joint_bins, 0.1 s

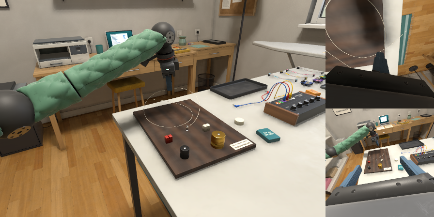R joints 28 44 5 118 -92 72 -22, 739 -355 331, 58 75 -30, 80 -60 5, 110. L joints 67 12 -43 59 43 -98 -30, 1055 104 106, 19 -3 -98, 84 52 15, 0. Torso joints 588. Camera 392 -188 381, 80 39 -46, 43 -90 -3

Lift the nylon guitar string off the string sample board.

128 128 128 128 128 128 128 255 128 128 128 129 129 130 125 0 128
